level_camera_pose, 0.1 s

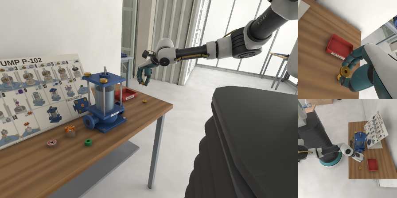R 1 286 831, 0 100 0, -68 0 73, 21, tips 15 29 124, 24 65 125, 6 64 125, -10 43 56, -22 42 51. Base. Camera 435, 4 42 91, 99 -10 0
R500572458500600500432500573021t500500500i500500500m500500500r500500500l500500500 B500500500

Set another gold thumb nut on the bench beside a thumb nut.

R505578461501600500447500585006t501511497i499494499m500497499
